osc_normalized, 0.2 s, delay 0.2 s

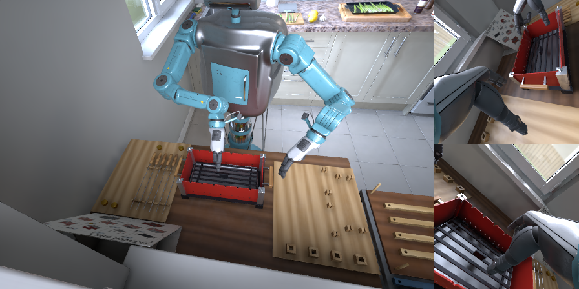R 471 133 203, 8 6 -99, 94 33 10, 64, tips 15 -7 124, 15 99 125, 6 44 74. L 382 402 218, 0 0 -100, -91 42 0, 96, tips 15 13 123, 21 -104 125, 4 -106 125. Base. Camera 908 430 921, -53 -37 -76, -49 87 -8

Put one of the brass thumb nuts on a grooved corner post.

[-0.016, -0.271, -0.005, -0.003, 0.006, 0.037, 0.26, 0.001, 0.045, 0.002, 0.000, -0.052, 0.001, 0.000, 0.000, 0.000, 0.000, 0.000, 0.000, 0.000, 0.000, 0.000, -1.00, 0.000, 0.000, 0.000, 0.000, 0.000, 0.000, 0.000, 0.000, 0.000, 0.000, 0.000, 0.000]
